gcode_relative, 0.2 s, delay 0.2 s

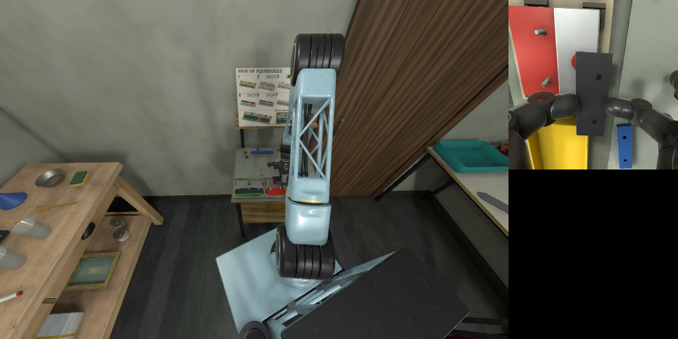R 508 -260 56, -1 2 -100, 91 -41 -2, 28, tips 0 -28 158, 30 95 176, 0 23 160, -30 94 176. Camera 8 171 935, 57 -27 -78, -43 -90 0

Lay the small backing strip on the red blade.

G91 G1 X-0.4 Y0.3 Z0.0 A0.0 B0.0 C0.0 S13.7
